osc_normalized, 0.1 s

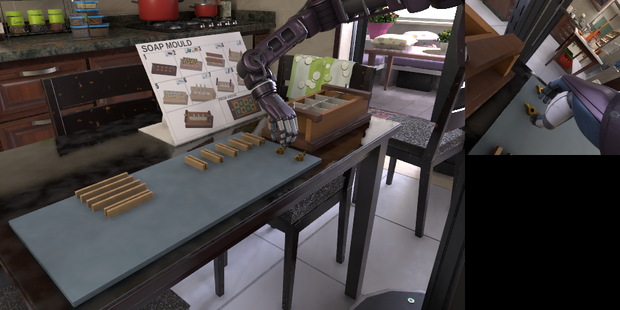R 345 -317 813, 0 0 -100, -49 87 0, 32, tips 13 17 104, 17 62 105, 3 61 105, -10 62 102, -23 64 92. Base. Camera 719 471 1166, -27 -87 -42, -96 30 -1

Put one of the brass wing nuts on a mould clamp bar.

[-0.002, -0.001, -0.030, 0.000, 0.000, 0.000, 0.22, 0.000, 0.000, 0.000, 0.000, 0.000, 0.000, 0.000, 0.000, 0.000, 0.000, 0.000, 0.000, 0.000, 0.000, 0.000, 0.000, 0.000, 0.000]
